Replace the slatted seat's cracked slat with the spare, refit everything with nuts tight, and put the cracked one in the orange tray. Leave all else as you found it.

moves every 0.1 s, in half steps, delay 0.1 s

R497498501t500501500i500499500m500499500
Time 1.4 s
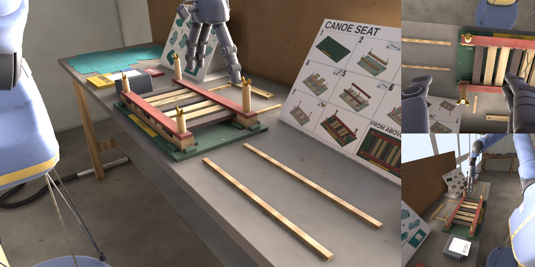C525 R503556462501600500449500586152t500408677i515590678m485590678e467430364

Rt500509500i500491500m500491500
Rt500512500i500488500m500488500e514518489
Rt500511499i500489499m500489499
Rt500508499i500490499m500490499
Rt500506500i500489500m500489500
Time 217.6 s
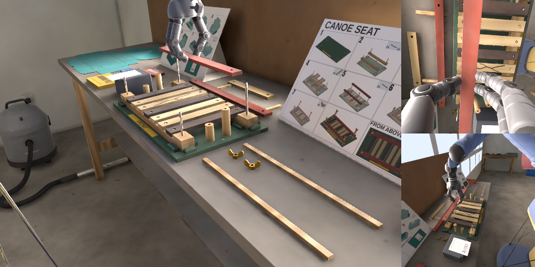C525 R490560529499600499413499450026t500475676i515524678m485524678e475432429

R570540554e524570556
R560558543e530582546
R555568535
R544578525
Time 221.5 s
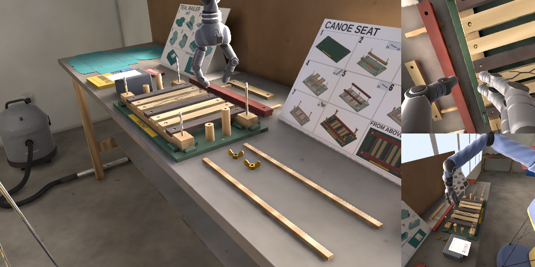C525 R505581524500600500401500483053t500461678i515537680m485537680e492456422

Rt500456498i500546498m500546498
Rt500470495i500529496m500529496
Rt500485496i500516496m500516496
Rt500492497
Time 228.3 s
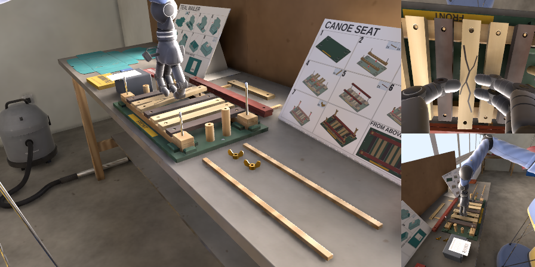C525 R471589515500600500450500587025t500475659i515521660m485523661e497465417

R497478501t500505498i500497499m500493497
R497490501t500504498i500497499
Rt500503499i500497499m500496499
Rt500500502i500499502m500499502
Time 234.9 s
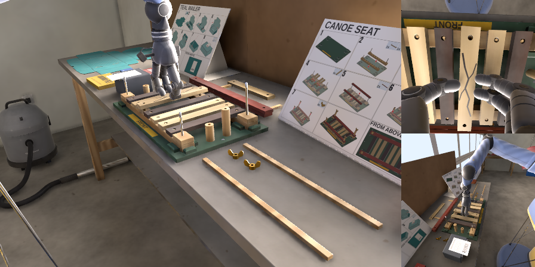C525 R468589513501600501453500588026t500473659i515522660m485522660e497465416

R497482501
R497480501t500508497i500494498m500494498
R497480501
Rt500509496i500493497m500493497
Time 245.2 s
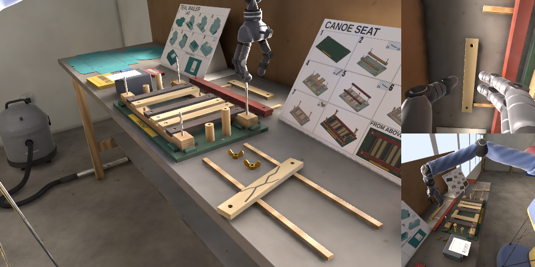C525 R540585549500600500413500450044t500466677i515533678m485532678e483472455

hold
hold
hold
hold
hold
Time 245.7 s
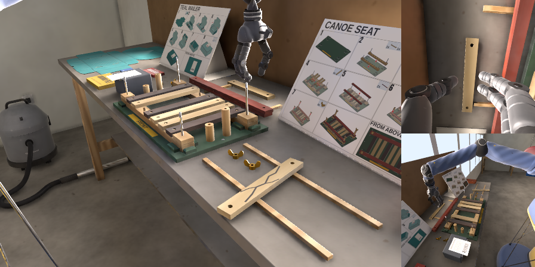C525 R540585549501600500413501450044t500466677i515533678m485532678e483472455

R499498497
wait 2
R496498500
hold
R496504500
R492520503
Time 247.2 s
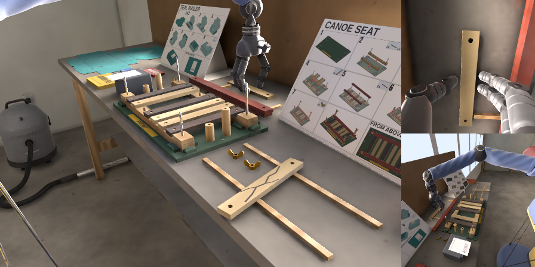C525 R538598549500600500413500451044t500466677i515533678m485532678e485482455

hold
hold
R496502500t500505500i500496500m500495500
R496500500
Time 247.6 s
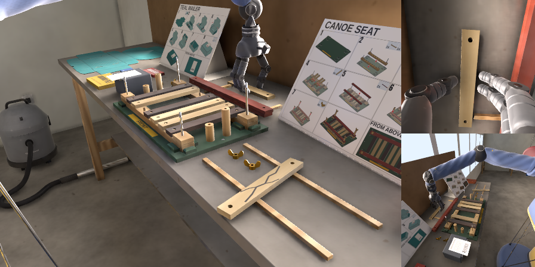C525 R538598549501600500413501451044t500466677i515532678m485532678e486482455

Rt500505500i500496500
R496500500t500505500i500496500m500495500
Rt500505500i500496501
Rt500506499i500496500m500495500
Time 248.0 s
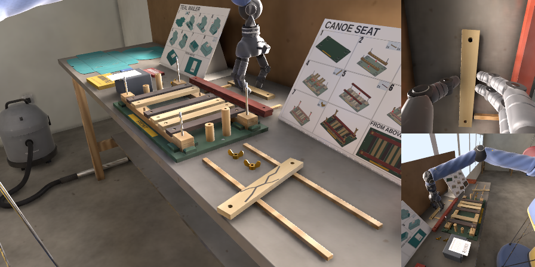C525 R538598549501600500413501451034t500471677i515527678m485526678e486482455

R496500500t500501500i500495500m500501500
Rt500501500i500499500m500499500
Rt500507498i500496499m500495499
R496498500t500513496i500492497m500490497
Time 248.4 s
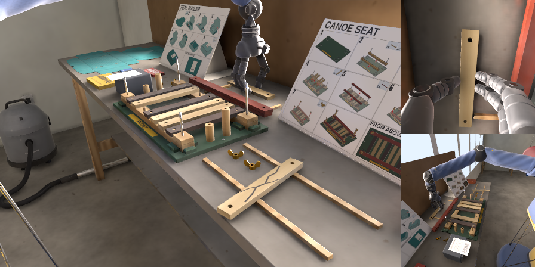C525 R538598549501600500413501451031t500472677i515525678m485525678e486482455

R496488500t500517494i500488496m500487496
R497474501
R497460501
R496454500
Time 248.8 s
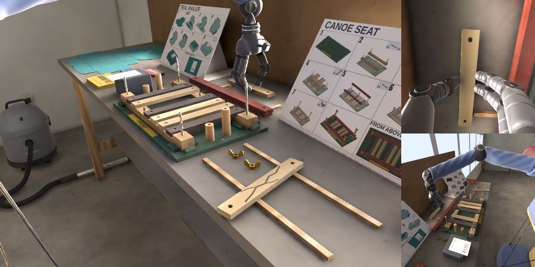C525 R538594549500600500413500451028t500474676i515524678m485525678e485479455

R496450498
R498454499
R498470499499500502500
R497488501
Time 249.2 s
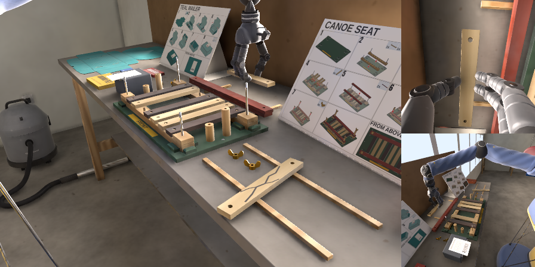C525 R538586549500600500413500451028t500474676i515525678m485525678e484475454

hold
hold
hold
R482482490501504498500
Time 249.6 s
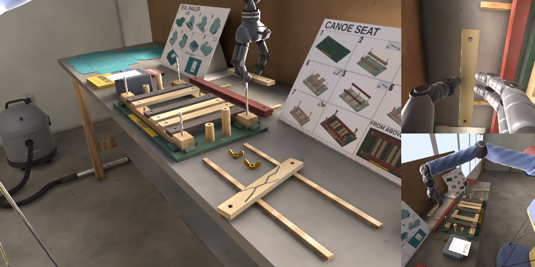C525 R538586549499600500413499451028t500474676i515525678m485525678e484475455

R467468481501508498500
R448460469500518500500
R436468462499528502500
R428482454500540500500
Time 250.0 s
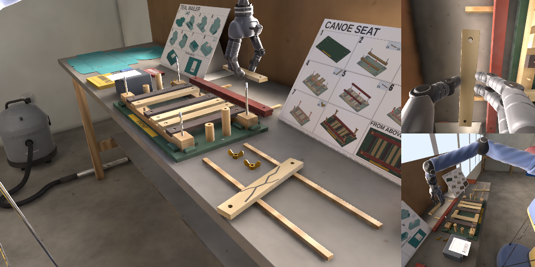C525 R530580545500600500409501459028t500474676i515525678m485525678e486470447

R426494450500548500500e528494434
R423500447499554502500e519482441
R420500448498554504500e515484445
R418500447499554502500e519498445
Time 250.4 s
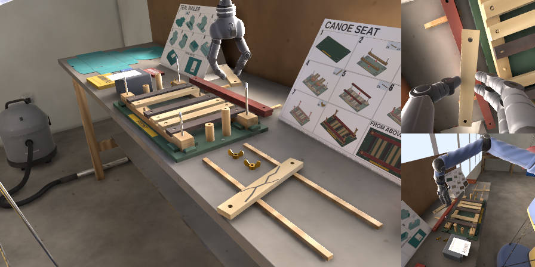C525 R516579534501600500400501492028t500474676i515525678m485525678e492465432

R421502446499554502500e516494448
R423502447499554502500e509484454
R421502446499554502500e510494456
R418500447499554502500e515510456
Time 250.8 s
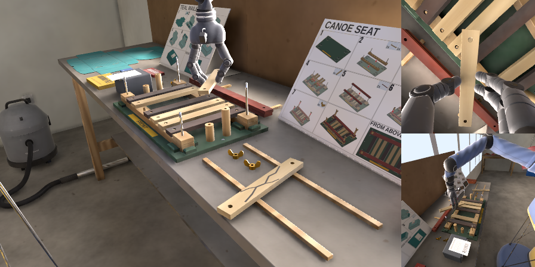C525 R500580523501600500405501531028t500474676i515525678m485525678e495462420

R423500447499554502500e515510456
R423500447498554504500e502484466
R423500447498552504500e498480469
R424498450499550502500e505498469
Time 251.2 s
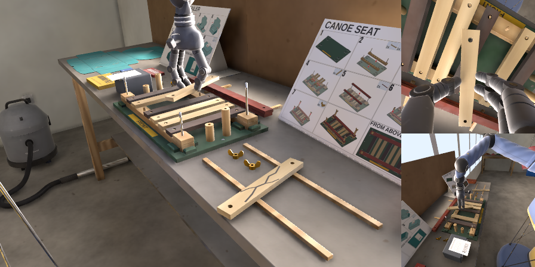C525 R482580510501600500427500568028t500474676i515525678m485525678e496459409

R431500453499546502500e509510469
R446500464499538502500
R461500474499528502500
R477498488
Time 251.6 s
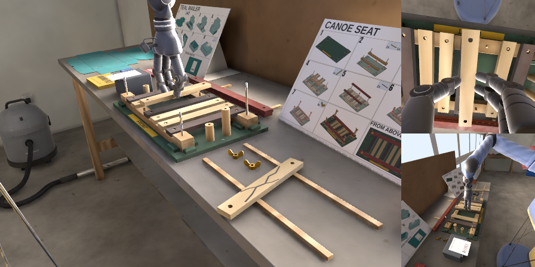C525 R471581503501600501447500585028t500474676i515525678m485525678e497460404

R491498496499504502500
hold
R497498501
hold
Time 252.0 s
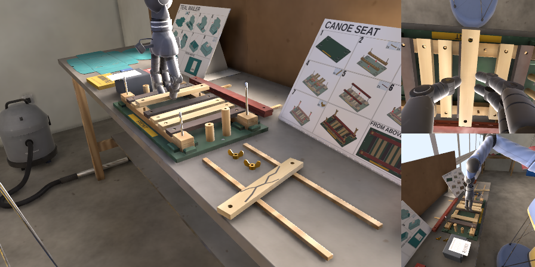C525 R470581502500600500450500587028t500474676i515524678m485525678e498460403

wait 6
R497498503
hold
hold
hold
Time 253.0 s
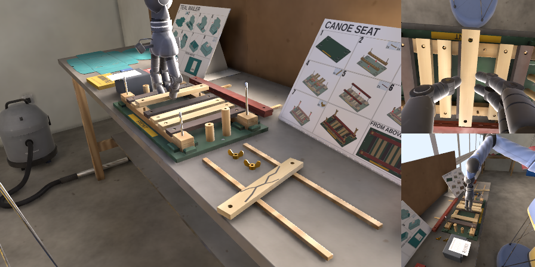C525 R469581502500600500450500587028t500474676i515524678m485525678e498460404

R493502525
R490508548
R489514556499500497500
R491516546
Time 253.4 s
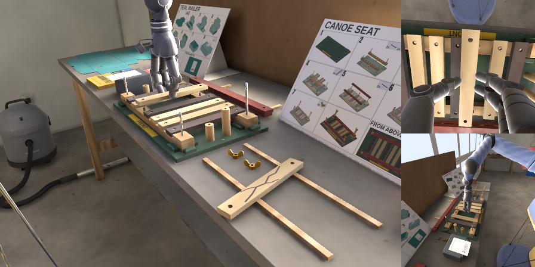C525 R468583508500600500450500587028t500474676i515524678m485525678e497462409

R493516527
R494518508e502512512
R497514501
R497510501
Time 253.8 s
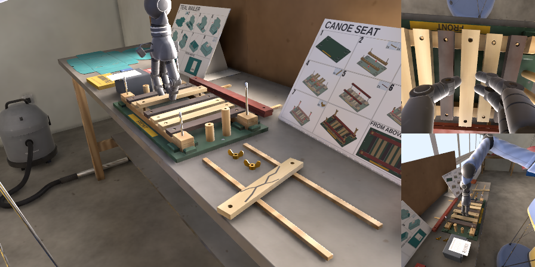C525 R468587513501600500450500587028t500474676i515524678m485525678e496464416

R497510501501500498500
R498510499
hold
R497500501
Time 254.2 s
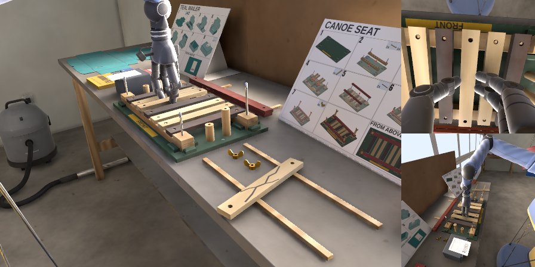C525 R468589513501600500450500587028t500474676i515524678m485524678e497465416

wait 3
Rt500508498i500494498m500493498
Rt500499500i500499500m500499500
Rt500499500i500502500m500502500
Rt500497500i500503500m500503500
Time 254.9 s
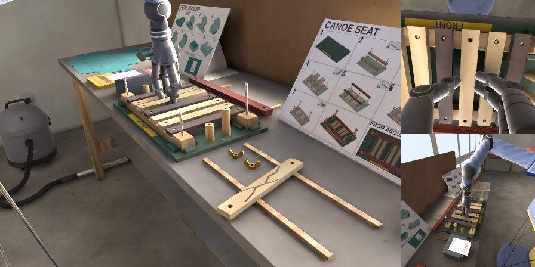C525 R468589513501600500450500587030t500472677i515525678m485525678e497465417

R498492499
R498484499t500498500
R497472501499500502500i500502500m500502500
R497462501m500502500
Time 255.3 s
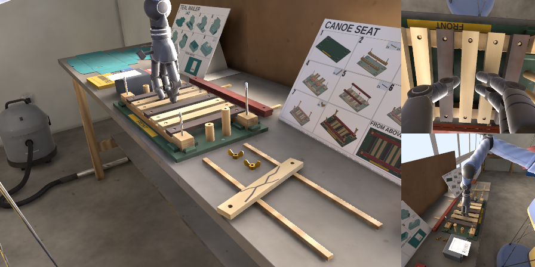C525 R468587513501600500450500587034t500470676i515527678m485527678e497465416

R497458501
R497462501
R497476501
Re497494501
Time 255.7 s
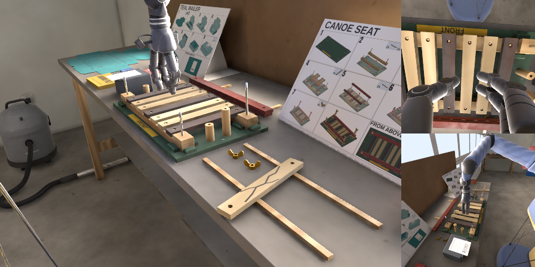C525 R468579513500600500450500587036t500470676i515528678m485529678e496460414

R497498501
hold
hold
hold
R520494500500484500500t500496500i500504500m500503500
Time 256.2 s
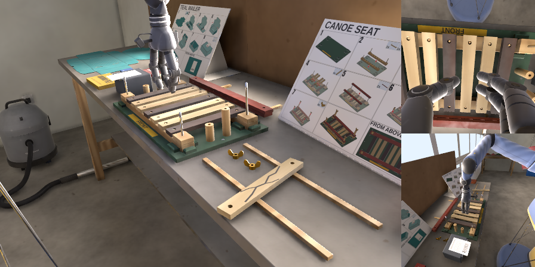C525 R468579513500600500450500587036t500470676i515528678m485529678e495459414

R546490500500464500500e496484489
R574484501500444500500t500497500m500503500e488466488
R587482500500432500500e487466490
R596480500500426500500e490472489
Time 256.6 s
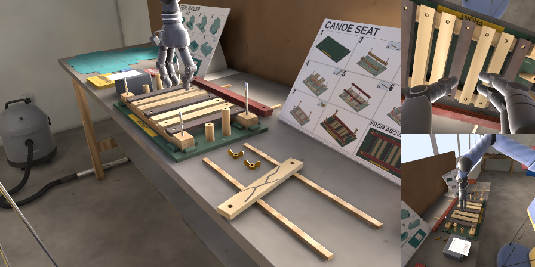C525 R481577513500600500423500563043t500466676i515532678m485532678e493454412

R598480501501424498500e492478494
R598480501501422498500e489478500
R598480501501422498500e489480506
R600478500501422498500e486480512
